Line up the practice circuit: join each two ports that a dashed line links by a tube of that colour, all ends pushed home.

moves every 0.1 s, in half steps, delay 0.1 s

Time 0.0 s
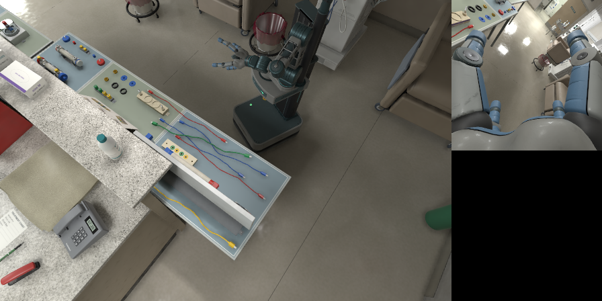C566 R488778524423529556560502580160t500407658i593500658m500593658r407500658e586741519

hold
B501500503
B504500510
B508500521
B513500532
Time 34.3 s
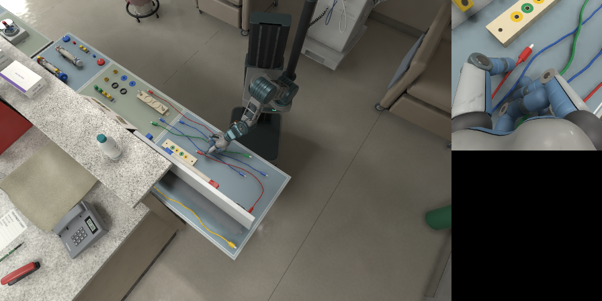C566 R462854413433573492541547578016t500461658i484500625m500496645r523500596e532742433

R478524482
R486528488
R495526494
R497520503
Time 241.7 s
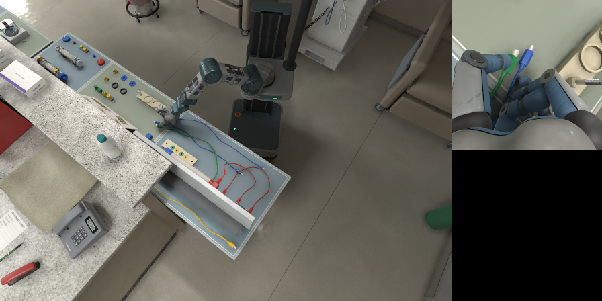C566 R389858466440580507546527585023t500453658i483500624m500495645r523500595e471750471

R519500471t500501500
R516500474t500502499
R513500479
R507500487t500501499
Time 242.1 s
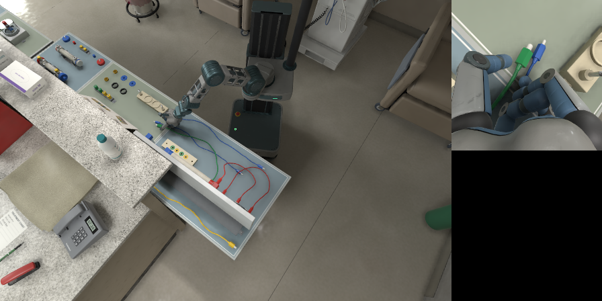C566 R392858460440580507546527585022t500454658i483500624m500495645r523500595e474749467

R504496493
R501486499
R504478499
R513476496497496503500
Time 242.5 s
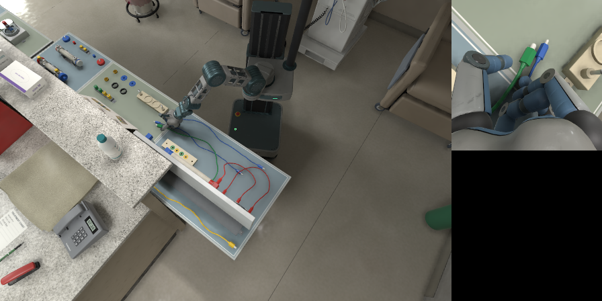C566 R393856459440580507546527585021t500455658i483500624m500495645r523500595e476749466

R524480494496490504500
R534486492493486507500
R540494490493486507500
R537500493494488505500
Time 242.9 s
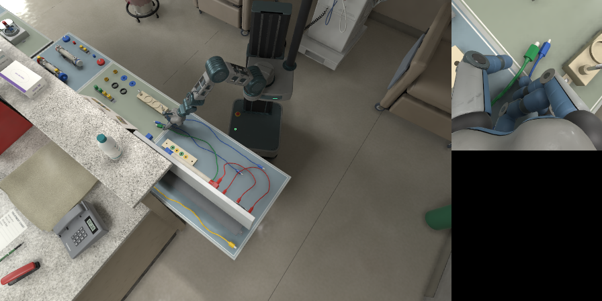C566 R399852457437577500539532587021t500455658i483500624m500495645r523500595e480744468

R526500495496490504500
R511500497
hold
hold
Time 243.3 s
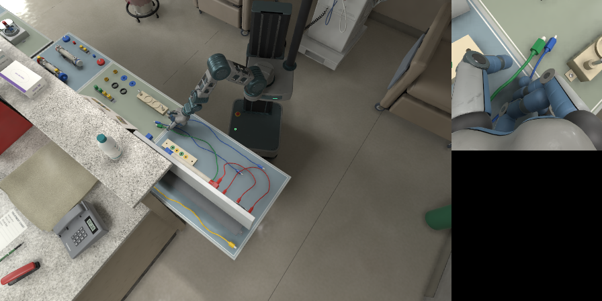C566 R403852456435576494533535588021t500455658i483500624m500495645r523500595e482741469

R500500500
hold
R489504503499502501500
R474508508499506501500
R461510512499510499500
R456510514499510499500
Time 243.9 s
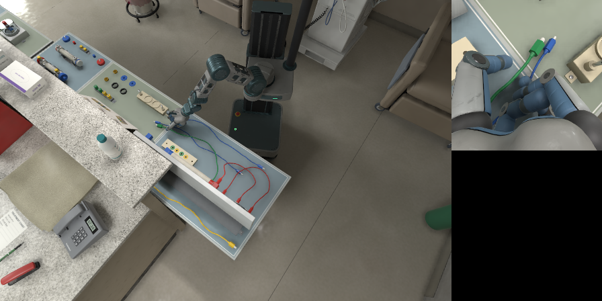C566 R401853457435575495534535587021t500455658i483500624m500495645r523500595e480743469

R456512514500510500500
R456514514499510501500
R463520510499508501500
R474526508500506500500
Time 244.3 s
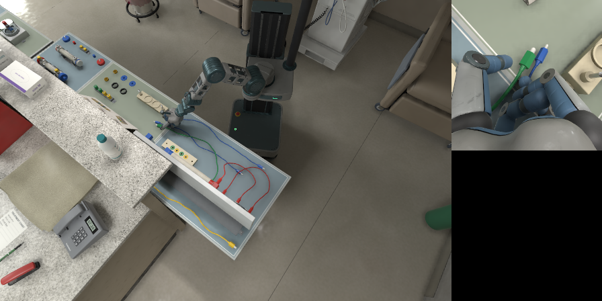C566 R391856459435576499541536584021t500455658i483500624m500495645r523500595e475748469

R489528503
R497522500
R498514510
R498504518
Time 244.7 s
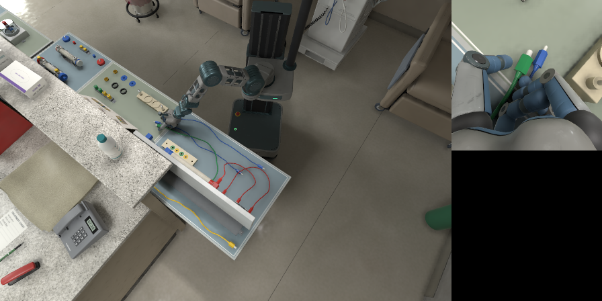C566 R388861460435576501543536583021t500455658i483500624m500495645r523500595e471753469

R497502520
R495500510
R493502501
R493502498
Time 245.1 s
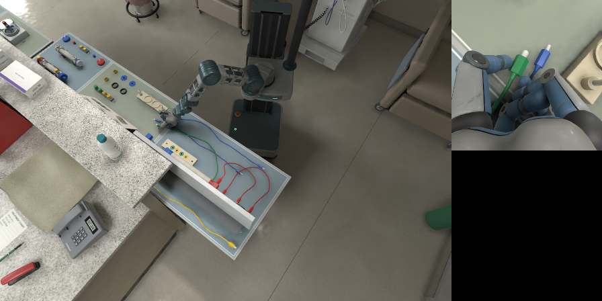C566 R387862463435576501543536583021t500455658i483500624m500495644r523500595e470753471

hold
R497500500
hold
hold
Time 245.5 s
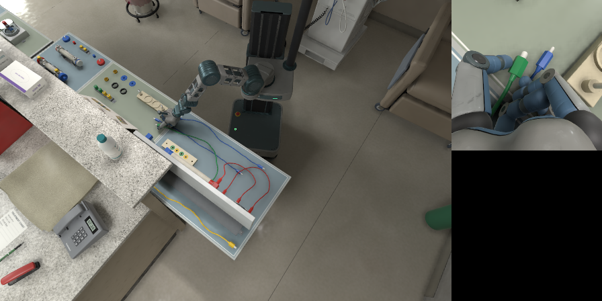C566 R386862463435576501543536583021t500455658i483500624m500495644r523500595e469753471

R500502500
hold
hold
Rt500506500
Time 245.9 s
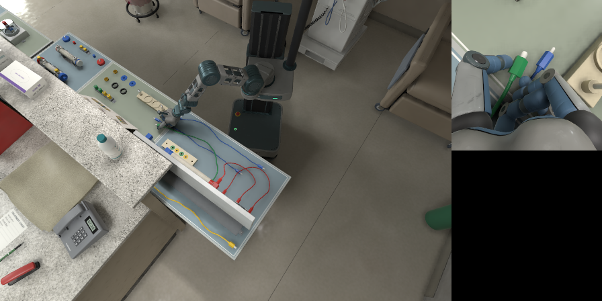C566 R386862463435576501543536583021t500455658i483500624m500495644r523500595e469753471

Rt500513504
Rt500511505
Rt500512504m500494495
Rt500512503m500491492
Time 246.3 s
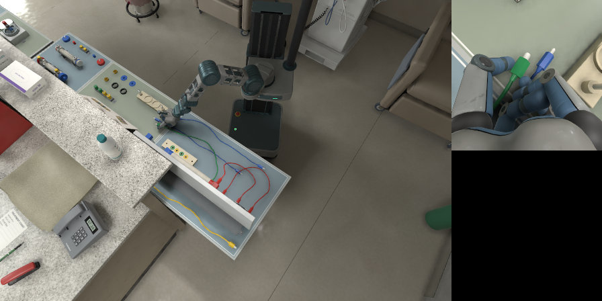C566 R386861463434575501543536583015t500461662i483500624m500495644r523500595e469753471

Rt500512502m500488489
Rt500517499m500486486
Rt500516498m500485486
hold
